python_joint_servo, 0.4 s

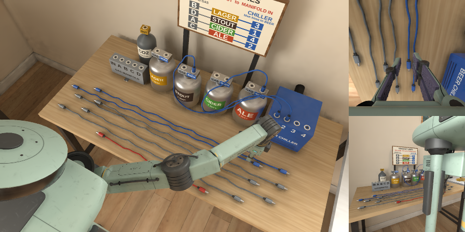R joints 70 111 -117 45 -56 87 -121, 668 -520 866, 0 0 -100, 100 0 0, 28. Torso joints 574. Base. Camera 96 -431 1950, 47 23 -85, 46 -89 1
arm.servo_j([1.218, 1.943, -2.048, 0.783, -0.974, 1.524, -2.110])
arm.gripper.move(0.028)
torso.move(0.574)
base.move(0.000, 0.000, 0.000)

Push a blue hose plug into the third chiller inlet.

arm.servo_j([1.216, 1.941, -2.049, 0.779, -0.975, 1.525, -2.112])
base.move(0.005, -0.027, 0.000)
